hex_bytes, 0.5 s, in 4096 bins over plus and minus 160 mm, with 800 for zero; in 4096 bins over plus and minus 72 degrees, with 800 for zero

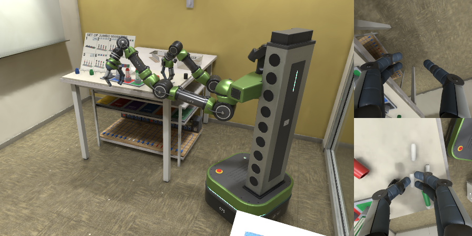R -55 628 1844, 0 100 0, 77 0 -64, 7, tips 0 -13 145, 12 11 147, -12 10 147. L -361 571 1585, 0 100 0, -80 0 -60, 44, tips 0 31 145, 12 -30 146, -12 -30 146. Base. Camera 1437, 1 45 89, 100 -2 0

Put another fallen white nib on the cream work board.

7FA804959800800800FFF800800800800800800800800800800800800800800800A7B800800800800800800800800800800800800
